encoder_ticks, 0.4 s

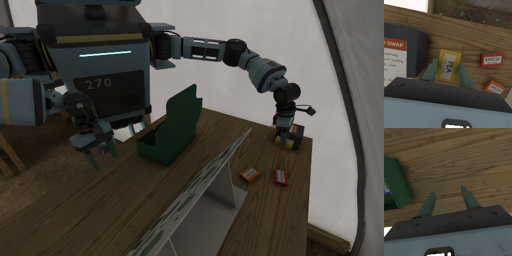R joints 115 35 -114 132 68 -67 71, 358 -104 114, 18 11 -98, 52 -85 0, 61. L joints 106 62 -107 65 90 -59 30, 559 582 82, 22 11 -97, 43 -90 -1, 45. Torso joints 462. Base. Camera 881 -68 544, -72 42 -56, 49 87 1
3360,2441,756,3549,2821,1282,2851,61,3254,2759,826,2782,3069,1381,2387,45,462,0,0,2048

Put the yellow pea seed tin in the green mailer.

3360,2441,756,3550,2820,1281,2852,61,3361,2848,850,3053,2965,1256,2572,35,462,0,0,2048
